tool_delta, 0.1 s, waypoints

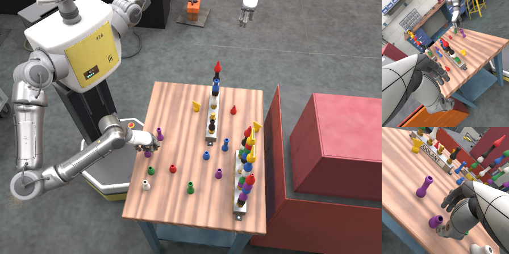R -196 1132 640, 0 100 0, 99 0 11, 42, tips 14 22 134, 26 80 135, 7 79 135, -11 43 71. L 254 899 1206, 0 100 0, 29 0 96, 42, tips 14 -21 134, 26 -80 135, 6 -80 135, -11 -43 71. Base. Camera 1196, 0 83 55, 100 0 0

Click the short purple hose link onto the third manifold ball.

R499500511500499500501t500499500i500499500m500501500r500500500 L500500500500500500499t500501500m500501500r500500500 B500500500
